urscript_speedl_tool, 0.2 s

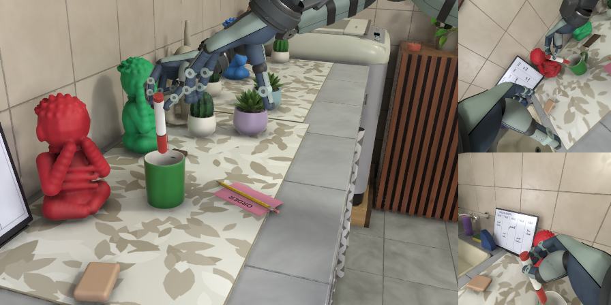R -109 236 751, -29 70 -66, -96 -17 24, 11, tips 12 28 104, 19 52 105, 5 50 105, -8 36 47. L 8 175 585, 0 100 0, 95 0 -30, 81, tips 13 10 103, 18 -89 104, 3 -89 105, -11 -90 102. Camera 1343, 1 40 92, 100 -3 0

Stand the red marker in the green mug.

speedl(in_tool([-0.078, 0.049, -0.072, -0.11, 0.29, 0.52]), a=5) # right
rq_move(255) # right
set_thumb([0.000, 0.000, 0.000]) # right
set_index([0.000, 0.000, 0.000]) # right
set_middle([0.000, 0.000, 0.000]) # right
set_ring([0.000, 0.000, 0.000]) # right
speedl(in_tool([0.000, 0.000, 0.000, 0.00, 0.00, 0.00]), a=5) # left
rq_move(0) # left
set_thumb([0.000, 0.000, 0.000]) # left
set_index([0.000, 0.000, 0.000]) # left
set_middle([0.000, 0.000, 0.000]) # left
set_ring([0.000, 0.000, 0.000]) # left
